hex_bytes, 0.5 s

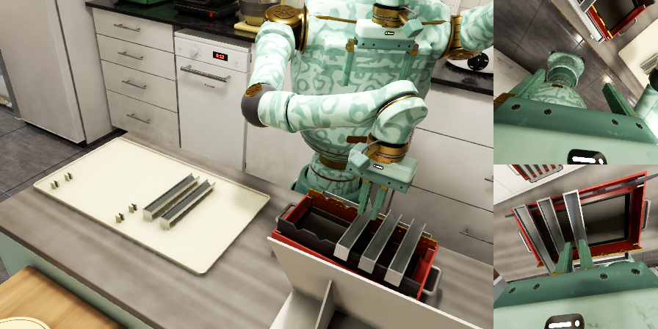R 256 482 571, -3 100 -8, -82 2 57, 14. L 287 309 797, 0 100 0, -100 0 0, 110. Base. Camera 617, 2 56 83, 100 -4 0

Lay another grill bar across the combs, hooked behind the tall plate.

92FCEE8287E77EB7CEB18800800800800800800000800800800
